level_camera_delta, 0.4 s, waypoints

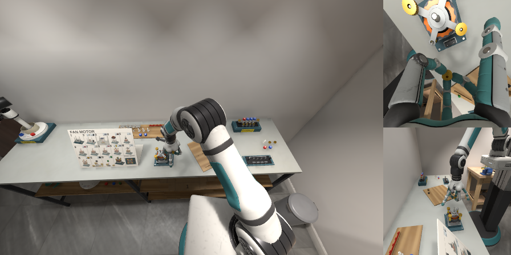R -125 825 469, 0 100 0, 97 0 24, 16, tips 0 -15 132, 100 -33 140, 9 13 132, -10 13 132, -89 -29 145. Base. Camera 1808, 0 76 65, 100 0 0

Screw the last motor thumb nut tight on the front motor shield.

R438503491500506500485t500507496i500500500m497495496r504495497l500500500 B500500501
